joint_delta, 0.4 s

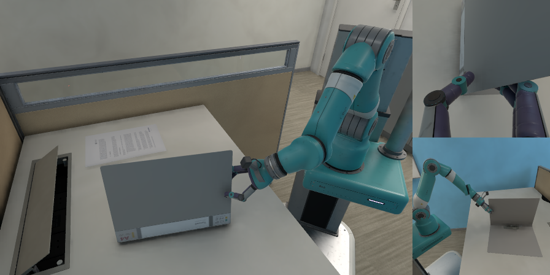R joints 20 24 120 100 -45 26, 425 -285 143, 23 -75 -62, -77 -53 36, 17, tips 0 -16 122, 10 15 123, -10 15 123. Torso joints 456. Camera 914 -136 657, -75 -32 -57, -40 92 1

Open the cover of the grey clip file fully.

R489504478546502436515t500490500i500510500m500510500
